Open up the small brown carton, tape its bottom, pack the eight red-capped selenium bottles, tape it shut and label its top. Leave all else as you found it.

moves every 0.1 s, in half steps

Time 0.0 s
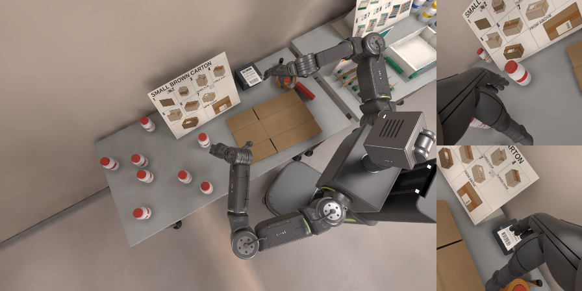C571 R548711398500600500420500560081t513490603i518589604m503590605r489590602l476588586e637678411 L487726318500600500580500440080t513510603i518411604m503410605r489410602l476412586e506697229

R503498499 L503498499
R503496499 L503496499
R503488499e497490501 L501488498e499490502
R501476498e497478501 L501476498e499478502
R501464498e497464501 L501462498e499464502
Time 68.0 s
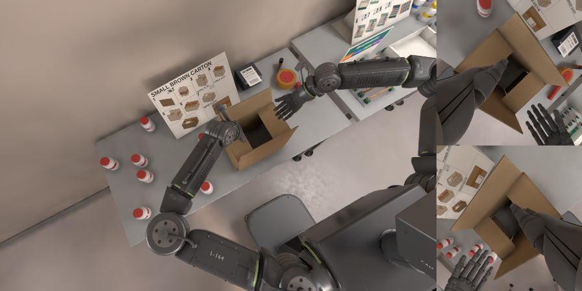C571 R535670342412526459516595527026t547587563i523620581m504631583r485621583l467603572e643627337 L516670332583526549531405498024t546413563i522380582m504371586r485378582l466397571e458633240

R507442499497498505500
Rr500502498 L499476497i500498498
hold
hold
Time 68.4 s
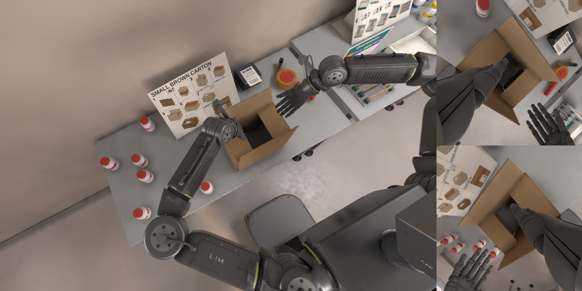C571 R536665342412524459514595526026t547587563i523620581m504631583r485622581l467603572e644625336 L515665331584524549530405497025t546413563i522379581m504371586r485378582l466397571e458631239

hold
R477494530498500504500 L522492473502500496500
R449488564497498505500 L541488450503500495500
R426484594496498507500 L559484430504502493500
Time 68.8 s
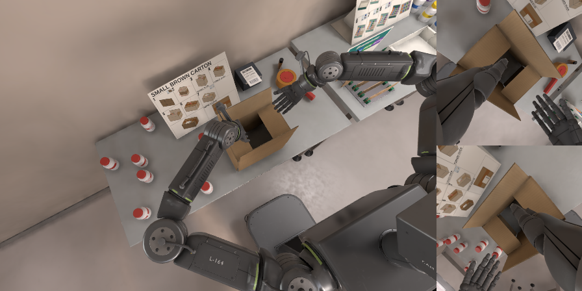C571 R532664347412523458512596525026t547587563i523620581m504631583r485622581l467603572e641626337 L519664328584523549528404496025t546413563i522379581m504371586r485378582l466397571e457631237

R416484604497498510500e392524518 L565484422505502491500
R411492609497500510500 L571492420505504491500
R411500609497500510500 L574500419505504491500e493496467
R408508609497502510500 L576508419505504491500e495500472
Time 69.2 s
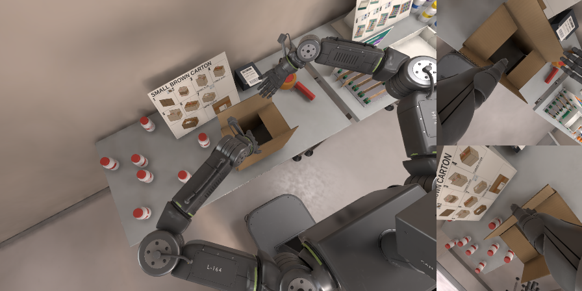C571 R519663364412518456508597523026t547587563i523620581m504631583r485622581l467603572e624630340 L529663316585518549524403493025t546413563i522379581m504371586r485378582l466397571e456631231

R411516600495502509500 L575514425505502491500e497498480
R427542558496502507500 L567532448
R447570510 L559552475
R462592473 L553568499
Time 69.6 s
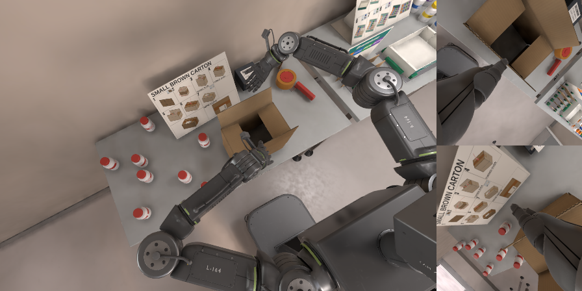C571 R507669373412514455505598522026t547587563i523620581m504631583r485622581l467603572e604637338 L538668309586514549521403491025t546413563i522379581m504371586r485378582l466397571e456631230

R475594454 L550570513
R493556446e521520507 L534550521
R511512442e546490512 L513526523
R528482436r499500500 L494506528500500500500
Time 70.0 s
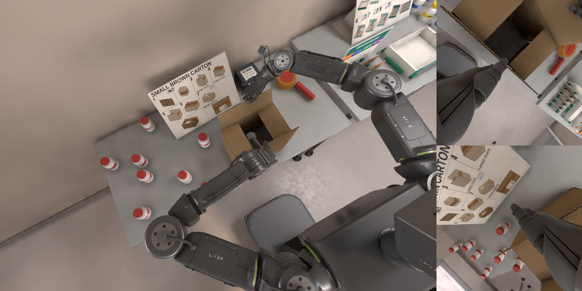C571 R506678366411514456505598522026t547587563i523620581m504631583r486622581l467603572e607642338 L543676312586514548521403491025t546413563i522379581m504371586r485378582l466397571e457635237

R538476425r499500500 L483498536
R545490417 L473502554i501500500
R549506415r499500500 L464512569
R548524417 L461526576i503500500
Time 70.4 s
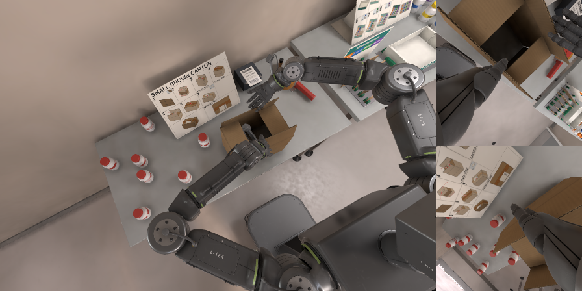C571 R511676356411514457505597522026t547587563i523620581m504631583r488623581l467603572e619637340 L539676318586514548520402492025t546413563i519379582m504371586r485378582l466397571e458635240

R544538419r496499501 L459540575e512528536
R541552425r494498501 L463554568e511530534
R537564429m499499501r491498502 L467564560i508499498
R531572439r489499501e521518500 L473572549i509498497
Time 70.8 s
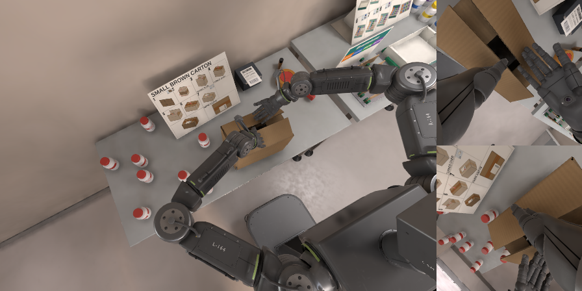C571 R518684344411514457504597524025t547587563i523620581m507630584r492620583l467603572e627637340 L533684330586515548520402493023t546413563i521381584m499373588r485378582l466397571e460639245

R524568456r489500500 L481566535i507498496
R507520488m497500500r490500499 L497520510i502497497m507497498
R491466520m495501499r496501499 L511464483i499497497m508496497
R477434542m495501498r498499501 L522434460m505495496
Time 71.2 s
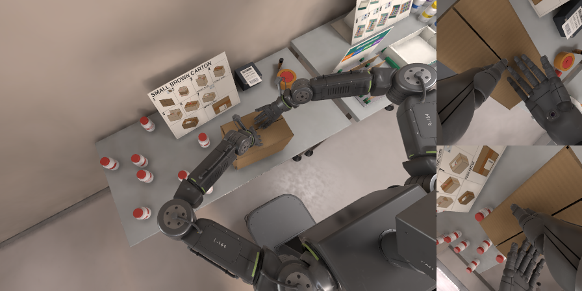C571 R519686342411514456505597522024t547587563i523620581m506628587r481620583l467603572e628638340 L533686332586514548521402492024t546413563i523379581m504373588r485378582l466397571e461642247

R470428554m494502497r500502499 L528428445i499499498m504496495
R465440560m497501499r501501499 L533440436
R464448562m499500500r502503497 L535448435i500500499m501497495
R472442551m501500501 L531442448m498500499e495464479
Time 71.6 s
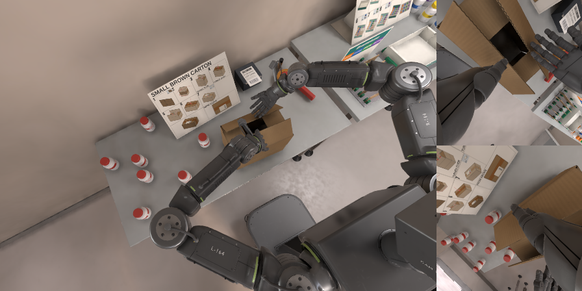C571 R513677351411515456505597522025t547587563i523620581m502629585r483621582l467603572e623637340 L537677323586514549521403492025t546413563i522381583m506370584r485378582l466397571e459637242

R482430533r503501499 L522432464m498501501
R492418519e486466497 L514420478m498501502
R498418508m501500499e489458496 L510418485
R499436502e493470496 L508438490
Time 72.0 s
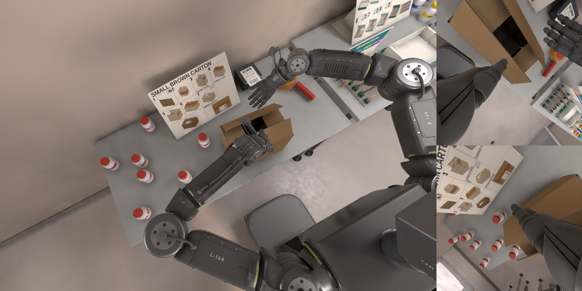C571 R512666355411514456505598522025t547587563i523620581m504629586r485622582l467603572e620632340 L539665320586514549521403492024t546413563i522381584m504371586r485378582l466397571e458630239

Rm500501498e495484497
R500484500m500501498 L502484496
hold
hold
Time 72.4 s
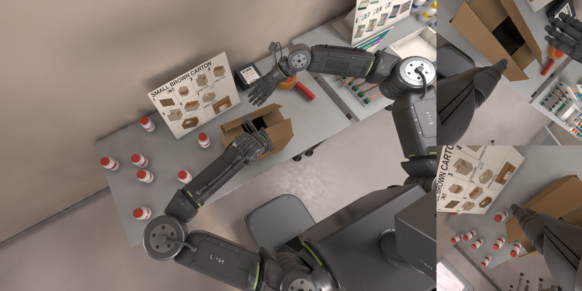C571 R511662355411514456505598522024t547587563i523620581m504627588r485622582l467603572e620630340 L539662319586514548521403491024t546413563i522381584m504371586r485378582l466397571e458629239

hold
R541496493503502499500 L461496504499502502500
R580492487504504497500 L422494510498504504500
R613490484502506496500 L387492516497506505500
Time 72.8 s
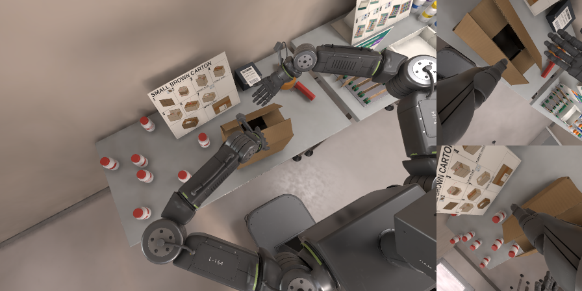C571 R515662355411515457505597522024t547587563i523620581m504627589r485622582l467603572e624629340 L535662320587515548521403492024t546413563i522381584m504371586r485378582l466397571e458630237

R629490481503506495500e624482486 L372490517497506505500
R633490482503506495500 L367488518497506505500
R636490481503506495500 L364490519497506505500
R636490481501506494500 L364490519
